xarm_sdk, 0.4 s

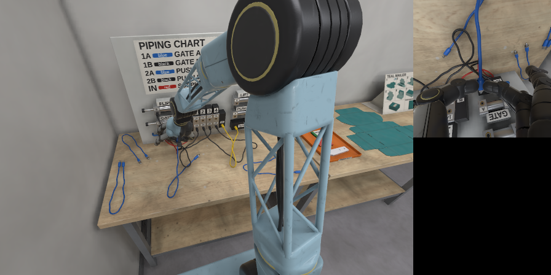R 708 137 176, 43 12 -90, 18 96 21, 6, tips 0 -18 159, 30 94 176, 0 11 160, -30 94 177. Base. Head -16 40. Camera 22 180 750, 74 -21 -64, -28 -96 0
arm.set_servo_cartesian([707.7, 137.1, 175.7, 166.8, 23.1, 164.4])
arm.set_gripper_position(33)
arm.move_thumb(0.0, -18.0, 159.1)
arm.move_index(30.3, 94.2, 176.2)
arm.move_middle(0.0, 11.1, 159.9)
arm.move_ring(-30.3, 94.1, 176.7)
base.move(0.0, 0.0, 0.0)
head.move(-16.1, 40.0)

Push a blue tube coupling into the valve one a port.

arm.set_servo_cartesian([773.7, 125.7, 162.2, 166.0, 23.1, 175.2])
arm.set_gripper_position(0)
arm.move_thumb(0.0, 1.9, 146.1)
arm.move_index(30.3, 94.3, 176.1)
arm.move_middle(0.0, -15.9, 140.9)
base.move(0.2, 0.0, 0.0)
